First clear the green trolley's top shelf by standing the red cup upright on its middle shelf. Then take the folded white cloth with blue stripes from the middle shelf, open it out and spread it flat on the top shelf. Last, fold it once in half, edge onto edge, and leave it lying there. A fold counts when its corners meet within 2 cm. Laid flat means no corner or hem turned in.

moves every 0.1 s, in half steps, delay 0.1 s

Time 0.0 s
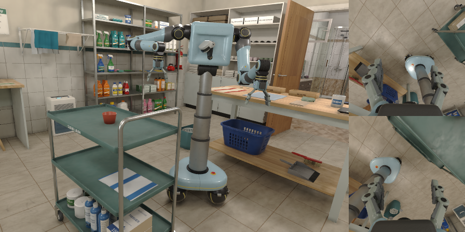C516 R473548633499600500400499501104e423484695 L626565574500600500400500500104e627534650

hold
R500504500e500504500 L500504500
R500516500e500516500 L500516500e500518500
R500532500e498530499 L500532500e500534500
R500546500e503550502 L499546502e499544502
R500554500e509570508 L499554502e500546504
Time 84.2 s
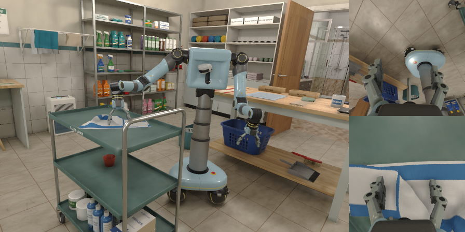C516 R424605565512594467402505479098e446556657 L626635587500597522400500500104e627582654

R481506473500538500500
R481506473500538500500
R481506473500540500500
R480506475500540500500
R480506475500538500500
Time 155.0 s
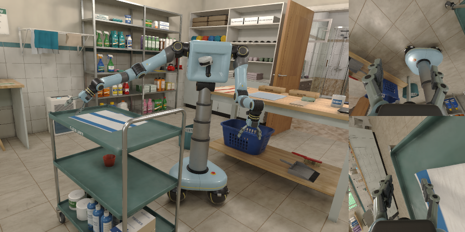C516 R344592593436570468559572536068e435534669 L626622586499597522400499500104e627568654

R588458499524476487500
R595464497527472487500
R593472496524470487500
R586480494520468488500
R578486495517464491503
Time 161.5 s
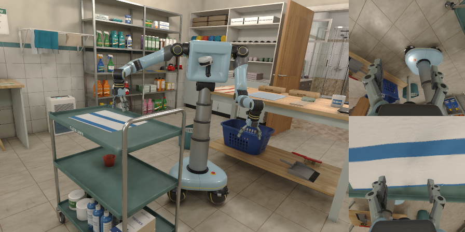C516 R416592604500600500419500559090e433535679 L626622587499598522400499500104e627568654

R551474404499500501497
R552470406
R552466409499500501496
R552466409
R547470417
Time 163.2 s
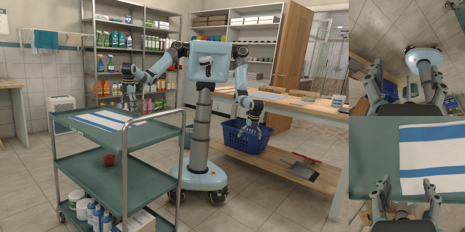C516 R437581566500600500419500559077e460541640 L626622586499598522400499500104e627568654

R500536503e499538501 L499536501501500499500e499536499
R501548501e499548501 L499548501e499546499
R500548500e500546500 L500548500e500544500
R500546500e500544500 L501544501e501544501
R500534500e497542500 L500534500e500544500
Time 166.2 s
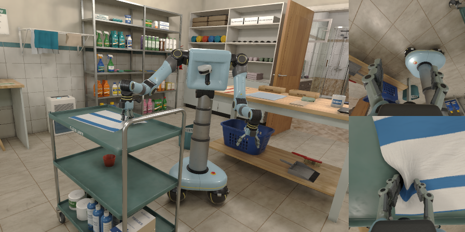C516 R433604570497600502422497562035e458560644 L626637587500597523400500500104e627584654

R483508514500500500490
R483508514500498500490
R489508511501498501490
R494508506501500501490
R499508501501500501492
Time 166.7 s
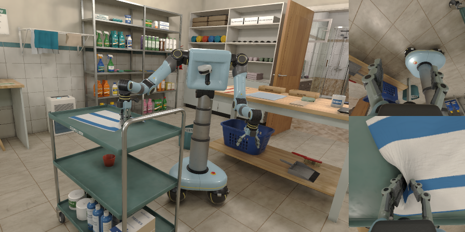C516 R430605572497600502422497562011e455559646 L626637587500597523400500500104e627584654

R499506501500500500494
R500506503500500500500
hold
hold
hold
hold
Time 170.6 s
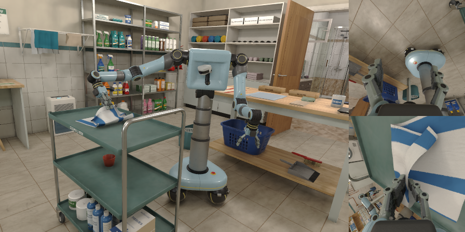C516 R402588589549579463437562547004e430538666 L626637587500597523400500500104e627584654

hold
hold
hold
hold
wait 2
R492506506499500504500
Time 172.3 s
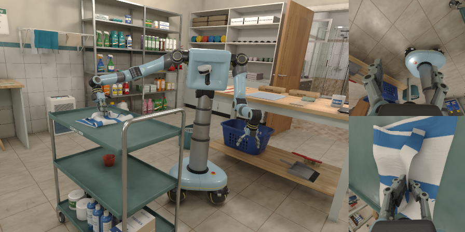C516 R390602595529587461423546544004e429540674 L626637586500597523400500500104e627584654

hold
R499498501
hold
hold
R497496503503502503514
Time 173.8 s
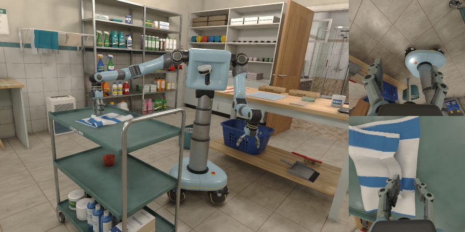C516 R380599603508598479418518555036e427537676 L626637587500597523400500500104e627584654

R528450480523502511475
R548470465520502505500
R557492458516500504481
R553502460511500503500
R541502470507500501500
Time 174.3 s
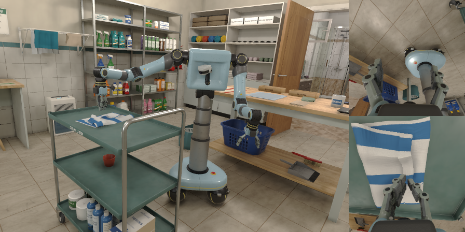C516 R390591595500600497418501557000e431540666 L626637586500597523400500500104e627584654

R524500484
R507500496501500499500
hold
hold
R500516489
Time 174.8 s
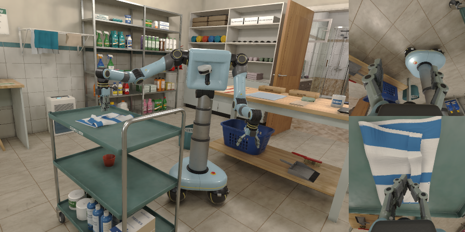C516 R394591592500600500418500557000e435543660 L626637586500597523400500500104e627584654

R498532479
R501540476
R500540480
R498536490
R500530497
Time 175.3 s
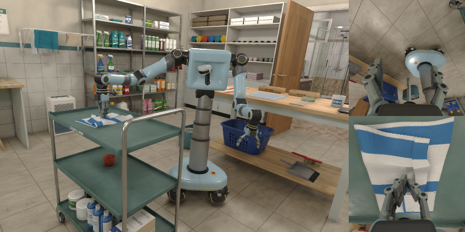C516 R393601588500600500418500557000e440545652 L626637586500597523400500500104e627584654

R500522500
R501516501
R500510500
hold
hold
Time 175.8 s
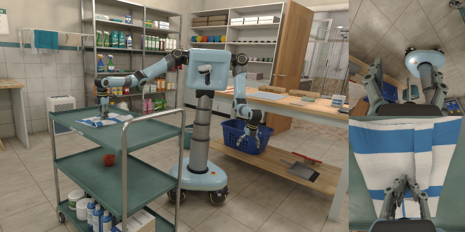C516 R393604587500600500418500557000e441546651 L626637587500597523400500500104e627584654

R493504507503500503517
R486502512504500507534
R482502513506500508500
R482502513504500507540
R485504513503500503529
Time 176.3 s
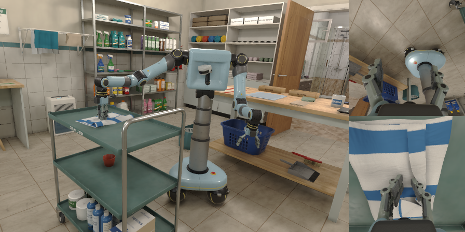C516 R391604589495600503418495557027e440546652 L626637587500597523400500500104e627584654

R485504513499500499533
R486506512
R485506513500500497523
R485508513
R483508512499500499500
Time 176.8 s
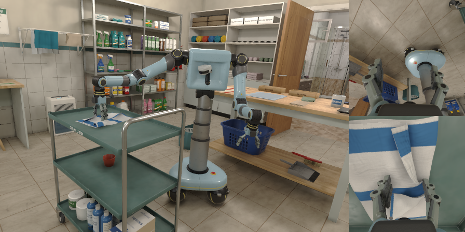C516 R386605593497600502418496557085e439544652 L626637587500597523400500500104e627584654

R490506507
R496498504
R499458501
R499420501
R500434503
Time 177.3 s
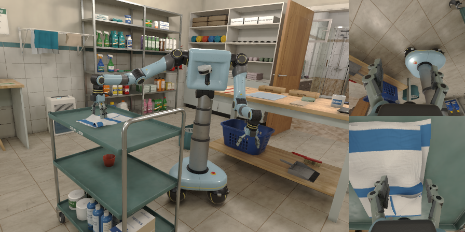C516 R384596594497600501418497557085e436541655 L626637586500597523400500500104e627584654

R501476501
hold
hold
R507498501500510500492
R517500500500520500478
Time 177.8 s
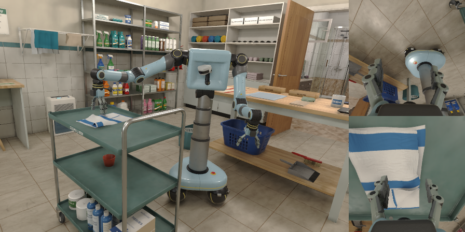C516 R385594594497600502420497559084e436541655 L626637587500597523400500500104e627584654

R524504498500526500500
R528504500499530499473
R530504498499534499500
R530504498499534499485
R531504497500534497500
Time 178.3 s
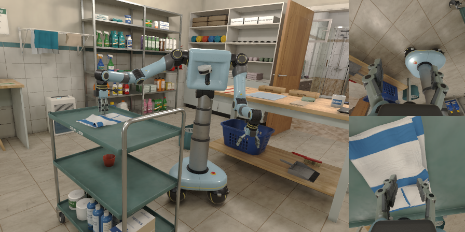C516 R392595593497600501438497578047e436544659 L626637587500597523400500500104e627584654

R530504498500534497479
R531504497499534499500
R531504497499534499479
R530504498499534499500
R530506498499534499484
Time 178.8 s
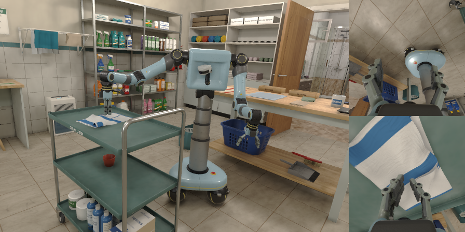C516 R401596592499600501469499595008e436547663 L626637586500597523400500500104e627584654

R524510498499528499500
R518518498499522499500
R511528500
R506532500
R500528500
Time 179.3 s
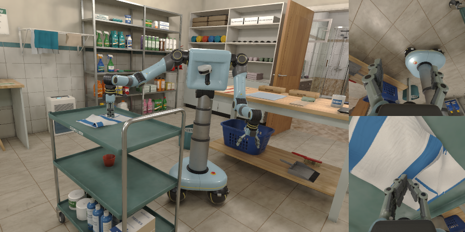C516 R405602591500600500485500599000e437550664 L626637586500597523400500500104e627584654

R499522501
R500512500
hold
hold
hold
R500504508503502500515
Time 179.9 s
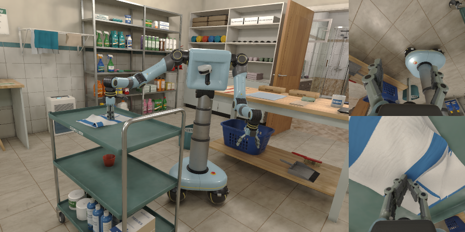C516 R405604591499600500484500599000e438551664 L626637587500597523400500500104e627584654

R499502516507502501530
R497502520510500501500
R497502520508498500535
R497502520
R497504517501500501522
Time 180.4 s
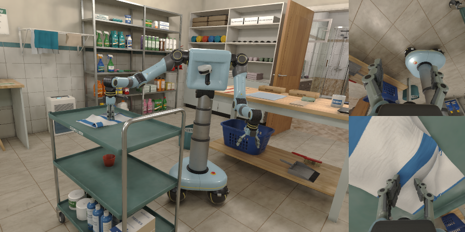C516 R404604595499600505485494599043e437551664 L626637587500597523400500500104e627584654

R496506518500500500500
R497506520499500499523
R497506520499500499500
R497508520499500499523
R497508517
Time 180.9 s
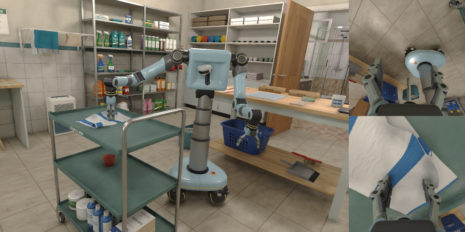C516 R404604600499600503485497599076e434549671 L626637587500597523400500500104e627584654

R499510518500500500524
R499510518
R499510518
hold
hold
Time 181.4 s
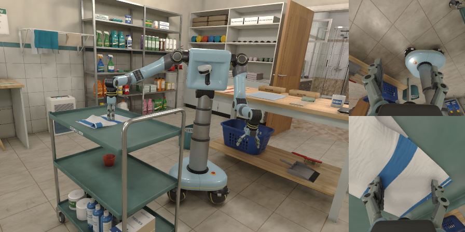C516 R403606604499600502485498599104e431545677 L626637587500597523400500500104e627584654

hold
hold
R499478504
R497452506503498500497
R494442506503488500500
R493450507504478501495
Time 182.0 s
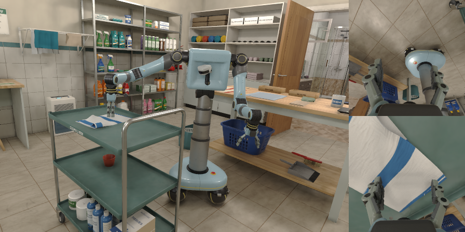C516 R402598605499600503481497598101e428540678 L626637587500597523400500500104e627584654

R490462507506470503500
R487470507506466503500
R487474507506464503500
R487476510506464503495
R489476509506464503500
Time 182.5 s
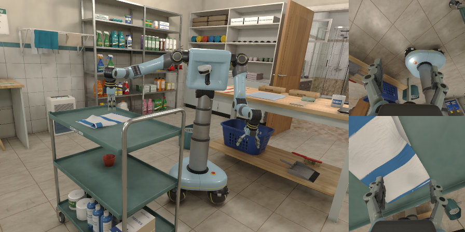C516 R399590606495600507452491587094e426536678 L626637586500597523400500500104e627584654

R489476509504464501500
R487474507503464503500
R486476509504466504496
R490480507506470503500
R493484504504478501500
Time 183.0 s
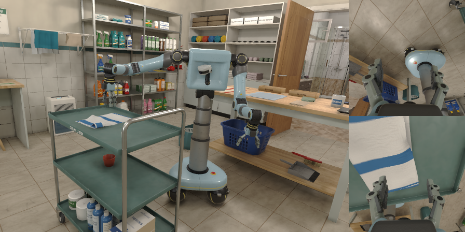C516 R396583609490599509426487566090e425531679 L626637587500597523400500500104e627584654

R496490501501488501500
hold
hold
R502502475494498500490
R505506446486496500472
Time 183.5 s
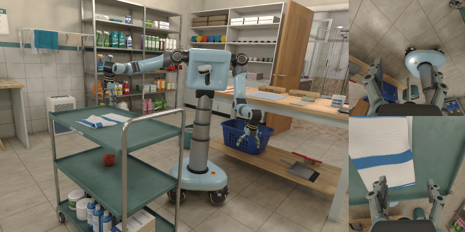C516 R395582607489599507423487562089e425533678 L626637587500597523400500500104e627584654

R509510419479496502500
R510512407476496502463
R511512397475494503500
R513512395473494502472
R511510397472494503500
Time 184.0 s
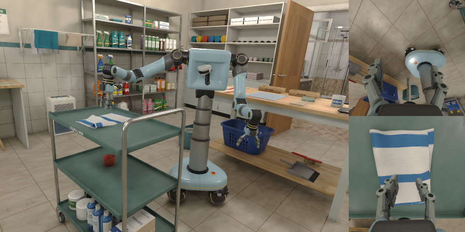C516 R398586582489598486420499560039e435545662 L626637586500597523400500500104e627584654

R510510395472494503471
R510510395472494503500
R511510399473494505480
R510508415477494503500
R508504435482496502500
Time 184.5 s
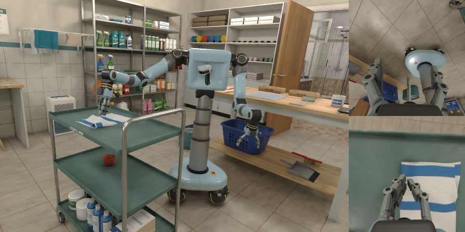C516 R401589555489592463416511553000e445547646 L626637586500597523400500500104e627584654

R502502463
R501500487496500501500
hold
hold
R494512503
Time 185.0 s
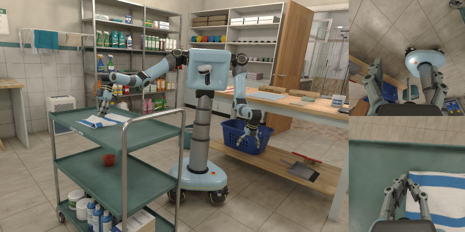C516 R401589551488591459416512552000e447546643 L626637587500597523400500500104e627584654

R492524506
R493532504
R494536503
R499538501
R500536500
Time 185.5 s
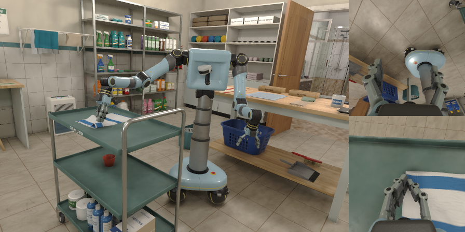C516 R399598551488591459416513552000e448547643 L626637586500597523400500500104e627584654

R500528500
R499520501
R500512503
R501504501
hold
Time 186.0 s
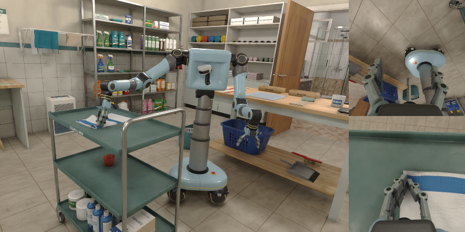C516 R399603552488590459416513552000e449548642 L626637587500597523400500500104e627584654

hold
R500504500
R500508500
hold
R500508500500500500500
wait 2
R501492501
R497476503
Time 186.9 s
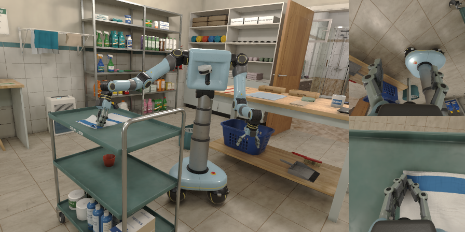C516 R399603552488590459416513552000e449548642 L626637587500597523400500500104e627584654

R482460513
R466454529497500500500
R447464546496500501500
R430474558493502502500
R423480562493502502500
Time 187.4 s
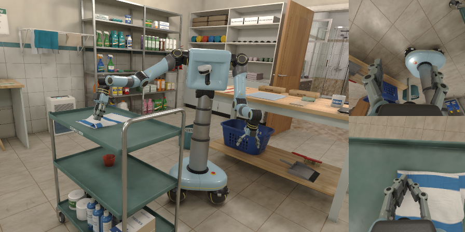C516 R390594559487589457416513552000e441545651 L626637586500597523400500500104e627584654

R423482562493500502500
R437484553496500501500
R451488542
R473492522499502501500
hold
